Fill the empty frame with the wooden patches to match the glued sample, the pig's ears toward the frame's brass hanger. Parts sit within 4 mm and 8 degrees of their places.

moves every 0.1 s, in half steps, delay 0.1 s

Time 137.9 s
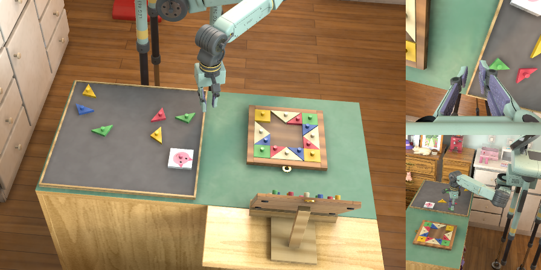C548 R510800552501600500403501478024e567740622

R361500507e460506394
R365500506500498503500e451504395
R363500506e437494395
R361500507500498500500e423508386
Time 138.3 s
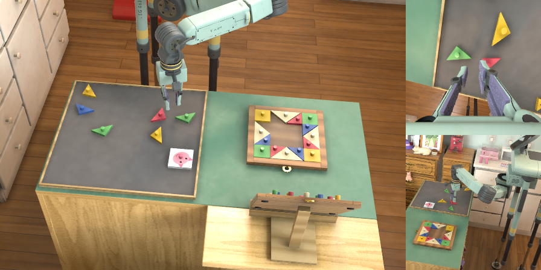C548 R482800553500600500403500476024e558739601

R365500506500498500500e414512391
R363500506501498502500e401498401
R363500506500498503500e394496411
R365500506498498501500e389516414
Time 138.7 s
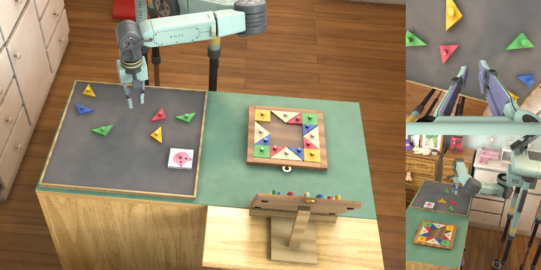C548 R453800555501600501403501475024e539738578

R364500507498498501500e378516424
R365502506
R390504504500498503500
R416510502500498503500
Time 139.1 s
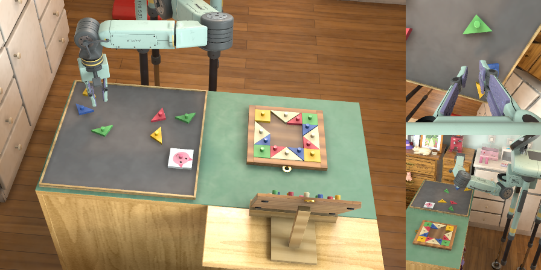C548 R425800556501600500404501474024e514740563

R452514502
R478516500
R494518499
R499516498
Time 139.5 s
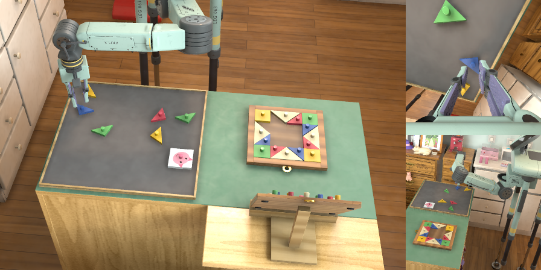C548 R413803557500600500404500473024e503740559

R500510500
hold
R502500499
hold
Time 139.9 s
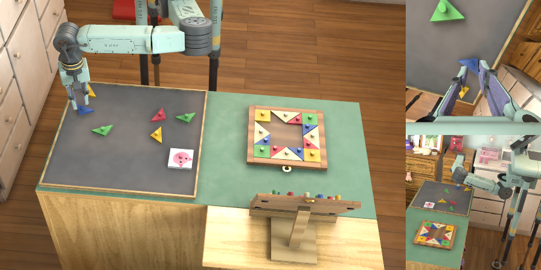C548 R412805557500600500404500473024e503741559

R500502500
R502514499
R504528499500500500476
R506528498
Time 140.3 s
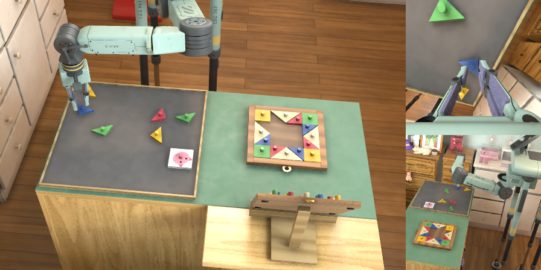C548 R413807557500600500404500473024e503742559

R503518500
R500506500
hold
hold
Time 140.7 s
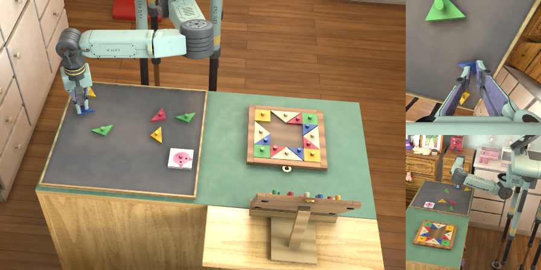C548 R413810557500600500404500473011e504743558

hold
hold
R500476500
R504450499
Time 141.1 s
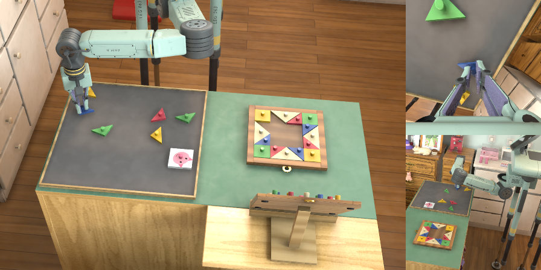C548 R413810557500600500404500473010e504743558

R526440499500504500500
R557448497500506500500e553488519
R593468494502508499500
R621484491502510499500
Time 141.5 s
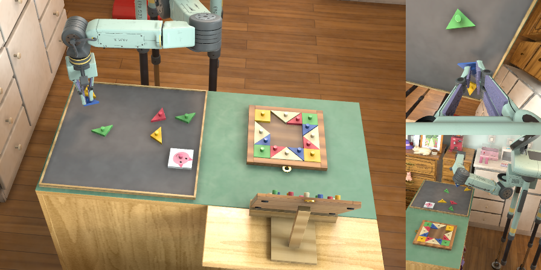C548 R421798556499600500403499476010e509739561

R631496492502510499500
R634500492500510497500
R632500493500510497500e610526570
R632500493502510499500
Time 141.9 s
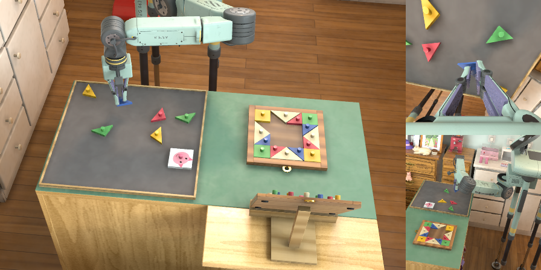C548 R449797554500600500401499483010e534742572

R632502493502510499500
R635502491500512497500
R634500492499512498500
R635500491499510498500e567514602
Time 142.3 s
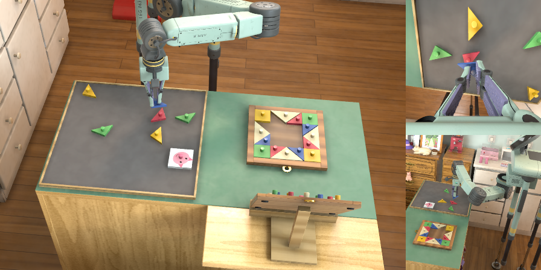C548 R476797553500600500400500491010e554748590

R635502491502510499500e556502605
R636502493502510499500e544506598
R635500494502510499500e533492596
R635500491499512498500e524486590
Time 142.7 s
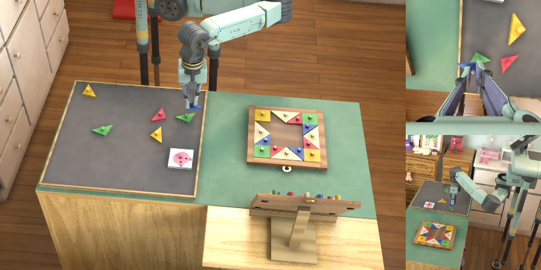C548 R504798551499600500400499498010e567751611

R635498491499512498500
R631500492499510498500
R631502492500510497500e507494556
R631502492500510497500e503482549
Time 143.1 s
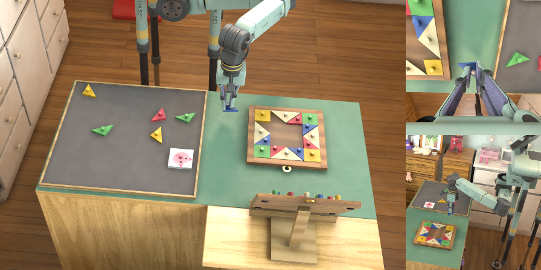C548 R532797550499600500400499506010e571752628

R634500492499510498500
R628500491499510498500
R607506493499510498500
R580510493499508498500
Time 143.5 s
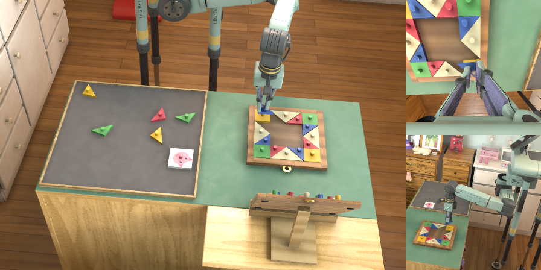C548 R559797548499600500401499513010e572751636

R548516496499506498500
R522518497
R504520499
R500516500
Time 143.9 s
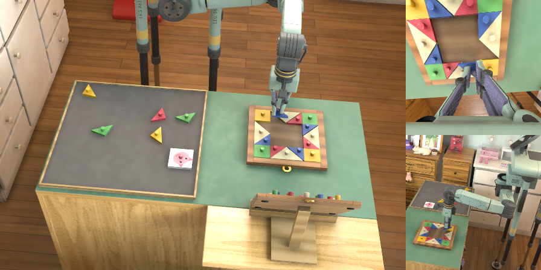C548 R568801548500600500401500517010e573753637

R499510498
hold
hold
hold
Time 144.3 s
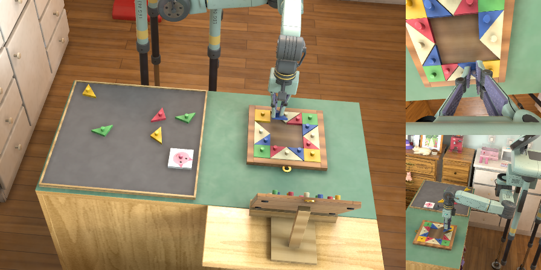C548 R568802547500600500401500517010e573754637

R500514500
R500526500
R500530500
R498524501
R498516504
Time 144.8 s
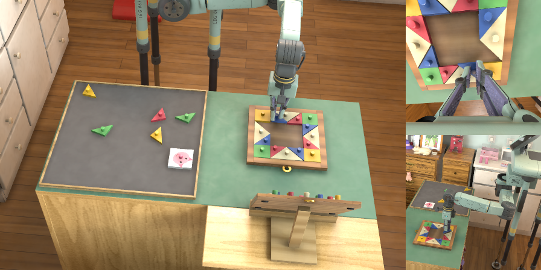C548 R568807548500600500401500517010e573756637

R499510508
R497504510
R495502511
hold
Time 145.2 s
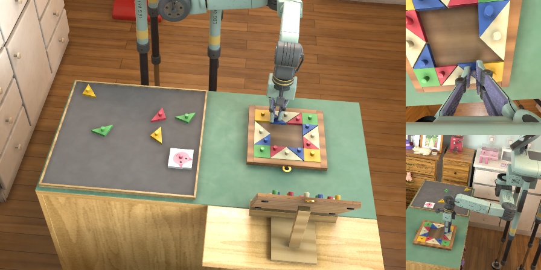C548 R568809549500600499401500517010e573757639

hold
hold
R498500501503500500510
R498500501503500500509
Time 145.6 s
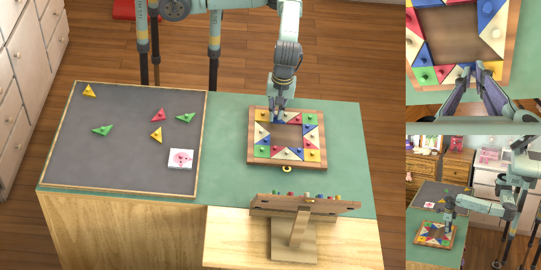C548 R567809550500600499401500517010e573757640

R498500501500500500500
hold
hold
hold
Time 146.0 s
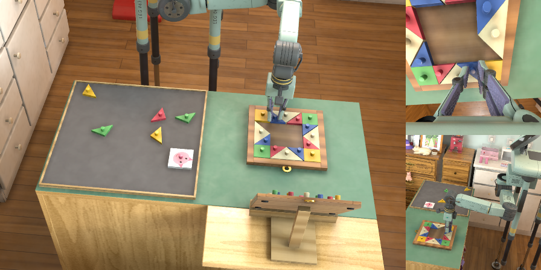C548 R567809550500600500401500517019e573757639

R500478500
R497456500500500500505
R476454500
R448472499
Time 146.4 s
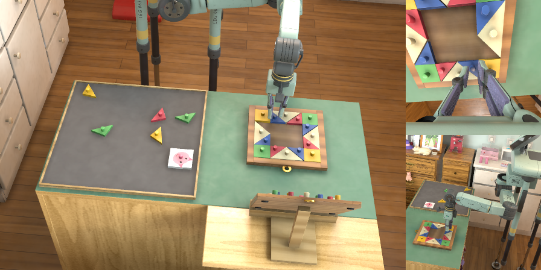C548 R567805550500600500401500517019e573755639

R415484501
R391490501
R379494502
R377498503
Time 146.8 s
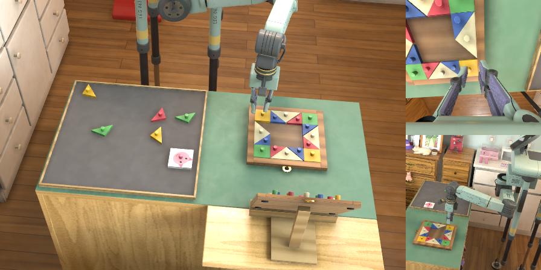C548 R551800550500600500401500517024e572751637

R377500503
R379500502
R376500501
R379500502
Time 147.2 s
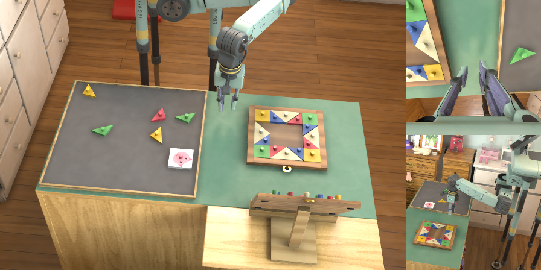C548 R525800550501600500401501517024e570747628

R377500503e476488424
R377500503e470488419
R377500503e460480415
R384502501
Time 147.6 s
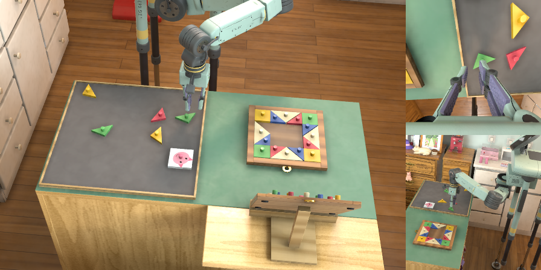C548 R499800551501600500401501517024e565744612

R401506501
R425510501
R457514501
R478516500
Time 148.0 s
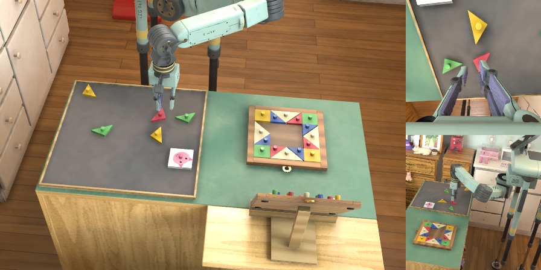C548 R479801551501600500401501517024e556739597

R494518499
R499516498
R500510500
hold
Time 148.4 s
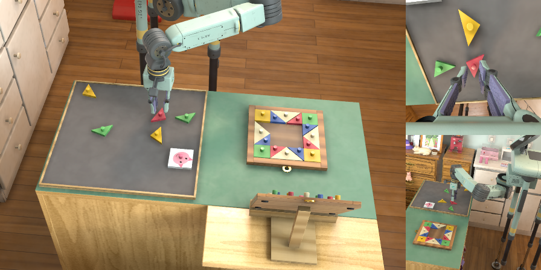C548 R476805551500600500401500517024e555741595

R500500500500498500500
hold
hold
R502514499
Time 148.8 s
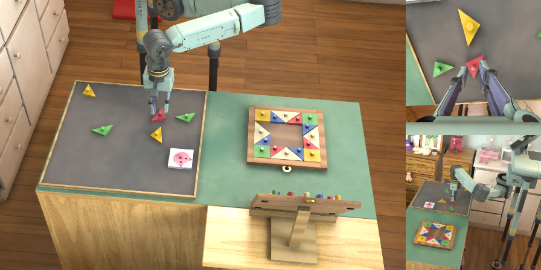C548 R476805551500600500401500516024e555741594

R502528499500498500476
R500528500
R500518500
hold
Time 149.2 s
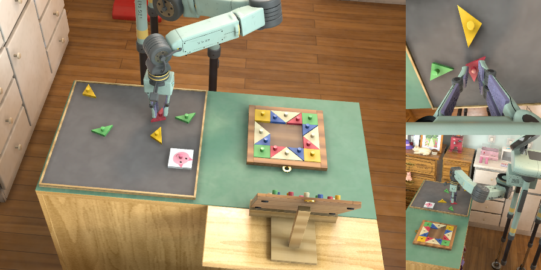C548 R476809551500600500401500515017e555742594

R500504500
hold
hold
R500476500
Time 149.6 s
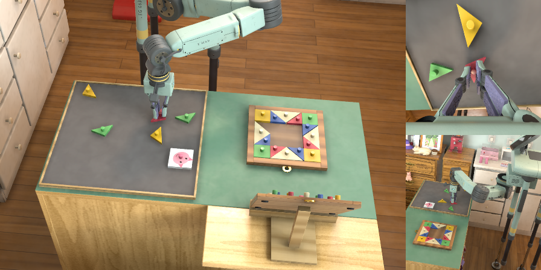C548 R476810551500600500401500515010e555742594

R504452499500498500500
R528440498500486500500
R555448495500472500500
R591468490501460502500
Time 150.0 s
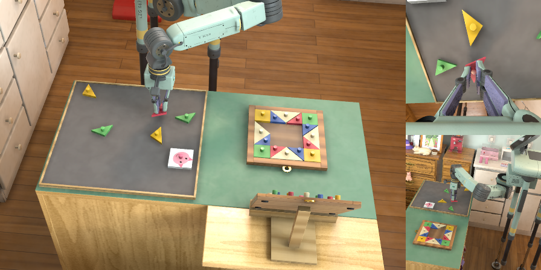C548 R478802551500600500401500511010e556739597

R619484485502454499500
R632494486502450499500
R632498486499450498500
R635500487499450498500e526512572
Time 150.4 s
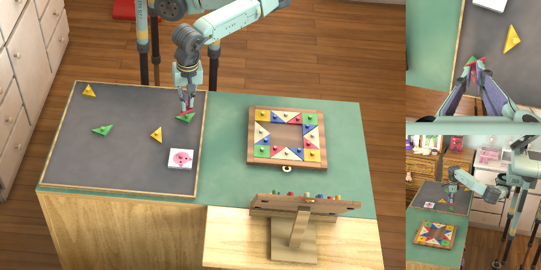C548 R500797548499600500402500480010e563738613

R633502485500450500500
R633502485502450499500
R632500486500450497500
R633500485500450497500
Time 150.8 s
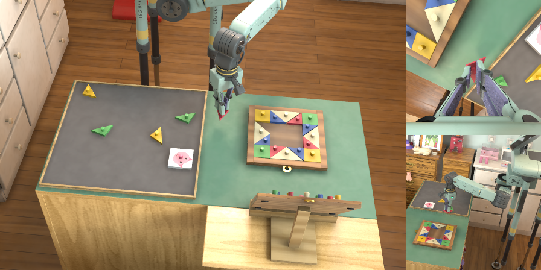C548 R528797545499600500416499446010e568740627

R629502486499450498500
R606506487499454498500
R584510490499458498500
R549514493500474497500
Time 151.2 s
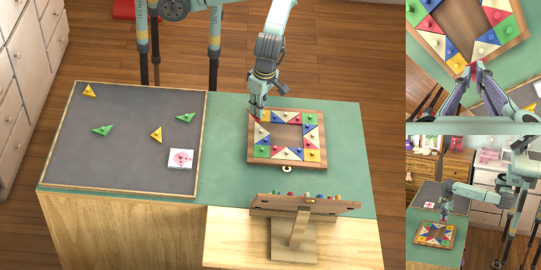C548 R554798543499600500440500420010e569741632

R522518497500488497500
R505518497
R499516498
R497510500
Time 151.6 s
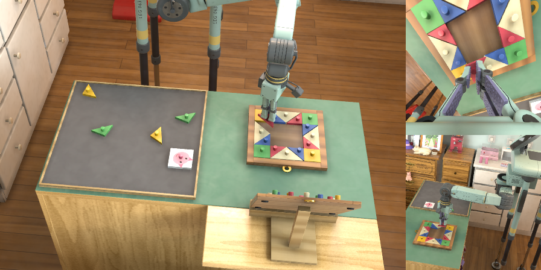C548 R561801542500600500451500413010e569742632

hold
hold
R500512500
R500526500
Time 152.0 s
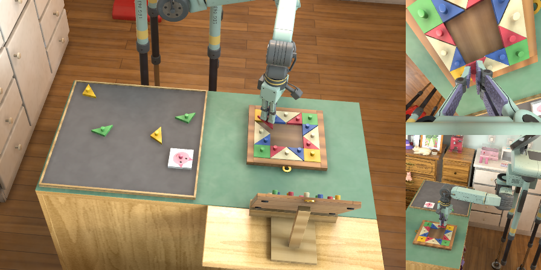C548 R561802542500600500450500413010e570742632

R500530500
R500524500498498501500
R497516502
R493510505
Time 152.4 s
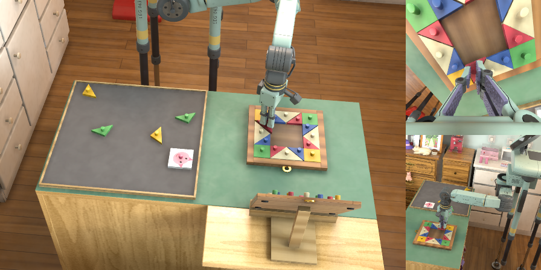C548 R561808542500600500451500413010e570745632

R492504506
R492502506
hold
hold
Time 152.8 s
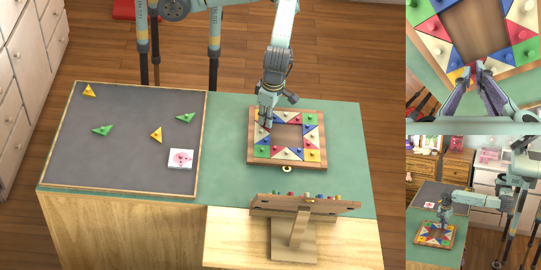C548 R559809543500600500451500413010e571745633

R498500501500500500510
R498500501500500500509
hold
hold
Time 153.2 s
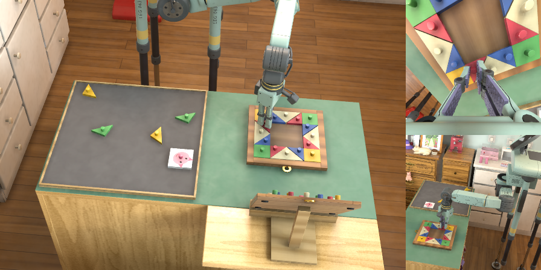C548 R559809543500600499451500413017e570745633

hold
hold
R500476500
R496456501500500500505
R474456498
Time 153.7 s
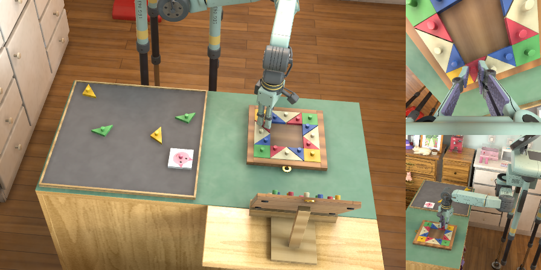C548 R559808543500600500451500413019e570744633

R446472496
R408484491
R381490490
R369496491e487488450
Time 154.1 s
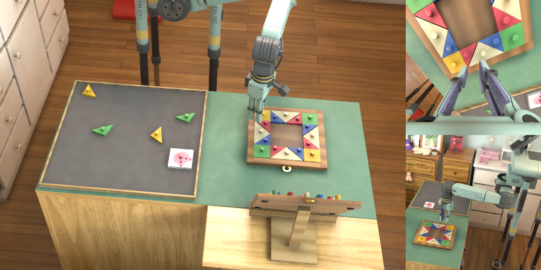C548 R548801542500600499451500413024e568739631

R364498490e491516435
R368502490e488520428
R365502489501502502500e478504423
R368500490e467488421
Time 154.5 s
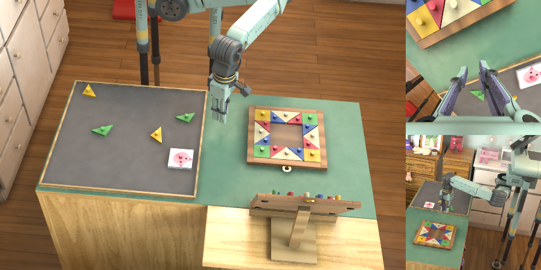C548 R520800540501600500451500413024e566740618

R367500491e460492415
R368500490e459516407
R365500489e450516403
R367500488e436500408
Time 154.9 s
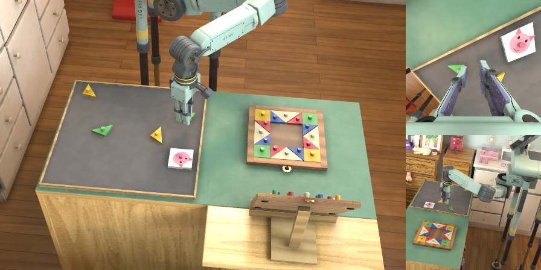C548 R493800538501600500450500413024e558739600

R365500489e424488412
R367500491e417488416
R365500492e409490419
R368500490e409518419
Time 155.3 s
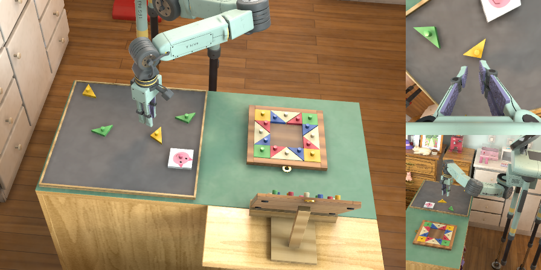C548 R465800536500600500450501413024e543738581

R373500489e406530424
R391506491e416522442
R418510494e432508462
R456514497e465506481
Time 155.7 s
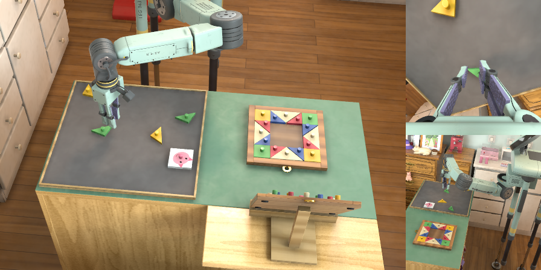C548 R438800534500600501450501413024e523741566

R479518498e483508490
R494518499e499512496
R500516500e502508499
R500510500
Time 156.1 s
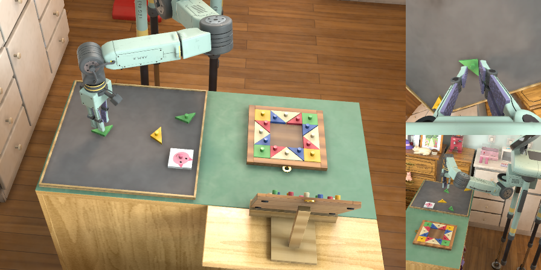C548 R432804534500600500450500413024e517743563

hold
hold
hold
R501514502
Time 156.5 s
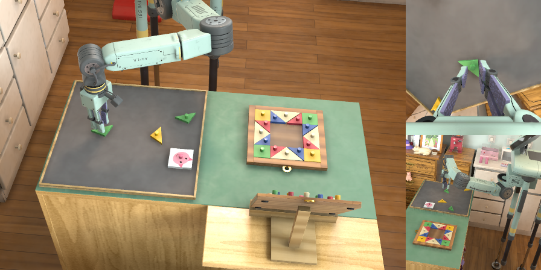C548 R432805534500600500450500413024e518743563

R501528504500500500476
R500528503
R500518500
hold
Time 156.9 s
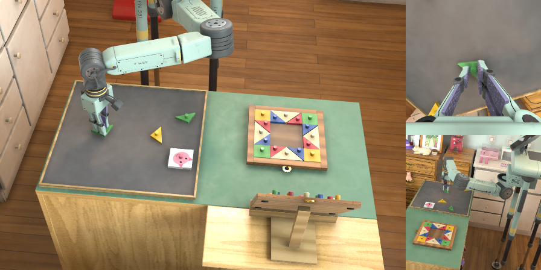C548 R432810534500600500451500413013e518745562

hold
R500476500
R504452502500504500500
R526440502500522500500
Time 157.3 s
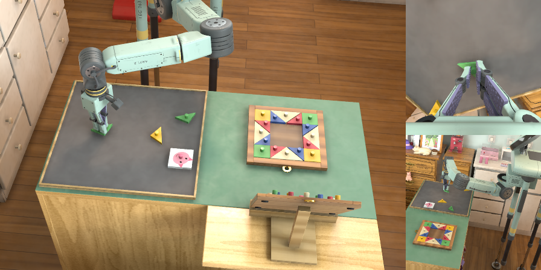C548 R432807534500600500450500413010e518745563

R556446503500540500500
R588466504500558500500
R614484506500568500500e594524547
R624496506502570499500e599536555
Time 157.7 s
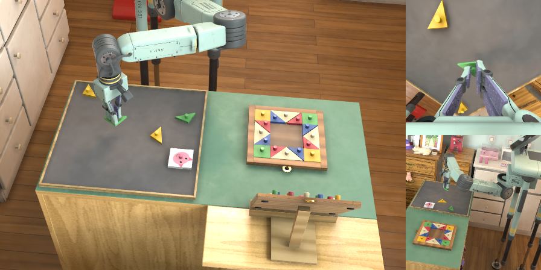C548 R446797535499600499425499433010e527742568

R629500507502574499500e591536561
R627502507500572497500e585538565
R629500507500572497500e578528573
R629500507500572497500e571502584
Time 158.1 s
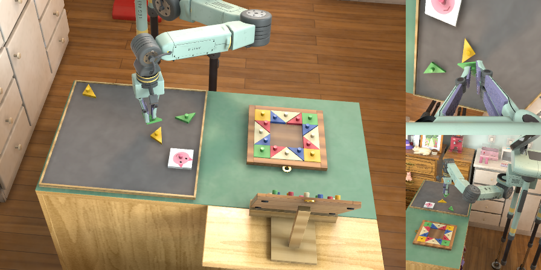C548 R472797536499600499402499480010e547750581

R628500508502574499500e566504588
R629500507502574499500e555492589
R627502507500572500500e548500586
R624500506499572498500e540502582
